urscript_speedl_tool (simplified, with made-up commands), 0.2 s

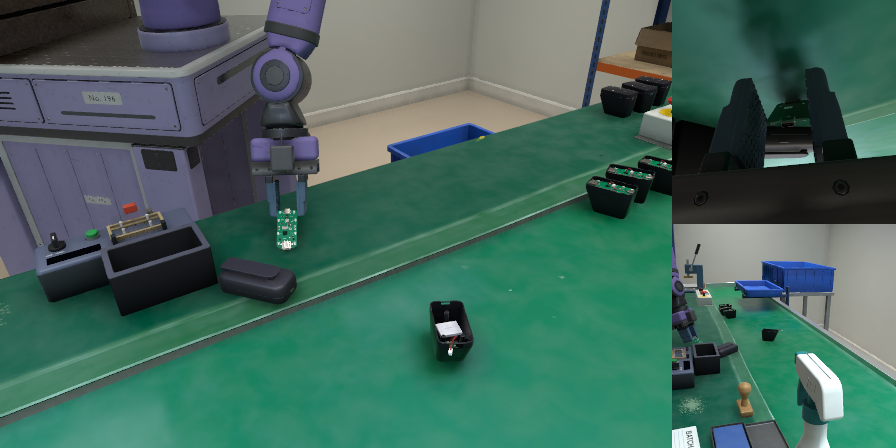R -92 376 685, -2 93 -36, 100 1 -2, 29. Camera 413, -3 51 86, 100 5 0

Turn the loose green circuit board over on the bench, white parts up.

speedl(in_tool([0.027, 0.000, 0.016, -0.01, 0.51, 0.00]), a=5)
rq_move(193)
